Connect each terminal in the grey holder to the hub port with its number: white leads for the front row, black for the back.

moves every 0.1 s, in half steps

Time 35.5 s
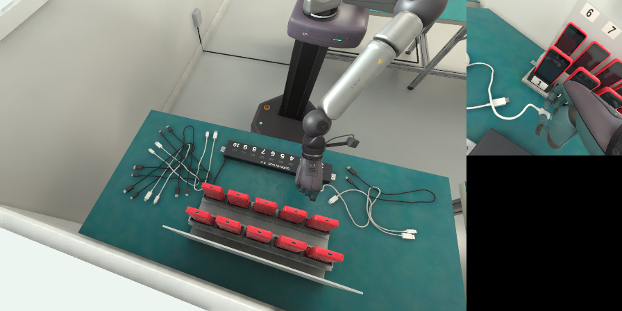C563 R553675305513599489477492403002t518534607i519556609m507545563r490543556l478542551e605579388

R496464512490526453500e462464497
R496466512487526453500
R497466510486526455500
R496466509483526455500
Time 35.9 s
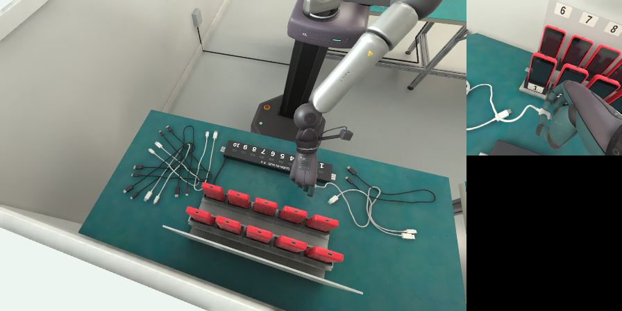C563 R554669306534592480462493408002t517534607i519556609m507545563r490543556l478542551e600573387

R497466508483526455500
R497466508480528456500
R497466508479528457500e477480501
R498466506478528459500e484486501
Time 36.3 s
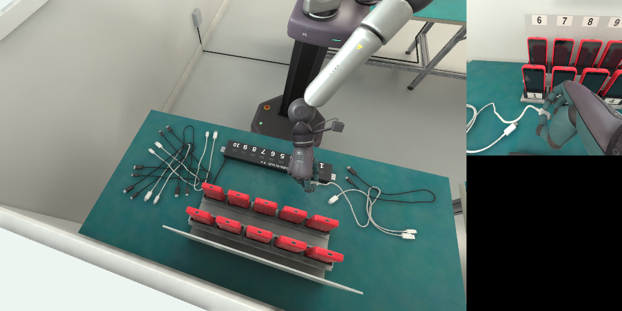C563 R554664306549580465448494415002t517534607i519556609m507545563r490543556l478542551e595569388

R498466506477530461500
R499466504474530461500
R500466503473532463500
R499468502473532465500
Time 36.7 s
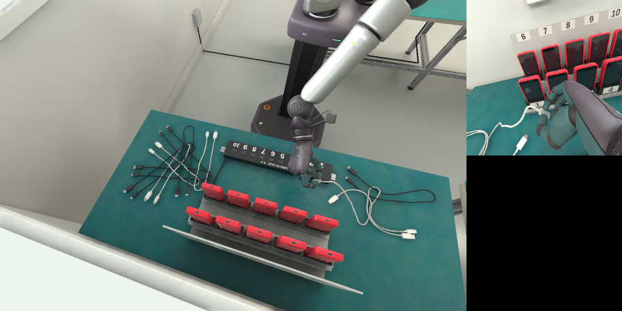C563 R554658306556563447434496425002t517534607i519556609m507545563r490543556l478542551e593567388

R500466500472534467500
R501466498471534469500e515498503
R502466497470536470500
R505466494470538473500
